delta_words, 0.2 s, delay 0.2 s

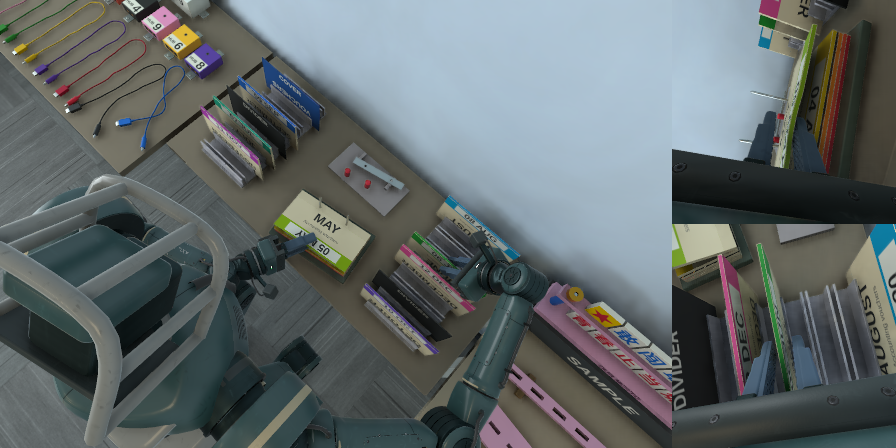R 292 943 228, -36 86 35, 69 0 72, 20. L -19 986 297, 90 10 43, -7 99 -10, 20. Base. Camera 1807, 4 95 32, 100 -4 0

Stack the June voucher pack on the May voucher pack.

R right 0 tipaway 0 close 18 L right 0 close 1 B500500500
